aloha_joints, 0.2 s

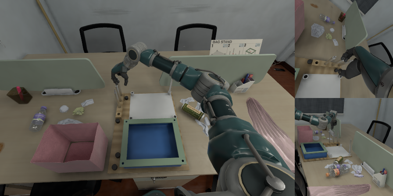R joints 68 38 -63 78 78 -62 -14, 660 -115 998, 1 -1 -100, 69 73 0, 33, tips 15 23 125, 24 71 126, 7 71 126, -10 41 66, -22 40 59. Torso joints 751. Base. Head -24 49. Camera 126 -36 1470, 60 -27 -76, -41 -91 0
[1.184, 0.664, -1.100, 1.364, 1.354, -1.085, -0.237, 0.34, 0.015, 0.023, 0.125, 0.024, 0.071, 0.126, 0.007, 0.071, 0.126, -0.010, 0.041, 0.066, -0.022, 0.040, 0.059, 0.751, 0.000, 0.000, 0.000, -0.419, 0.854]

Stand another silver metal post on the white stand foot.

[1.197, 0.594, -1.091, 1.288, 1.436, -1.122, -0.423, 0.34, 0.015, 0.023, 0.125, 0.024, 0.071, 0.126, 0.007, 0.071, 0.126, -0.010, 0.041, 0.065, -0.021, 0.040, 0.059, 0.751, 0.000, 0.000, 0.000, -0.418, 0.854]
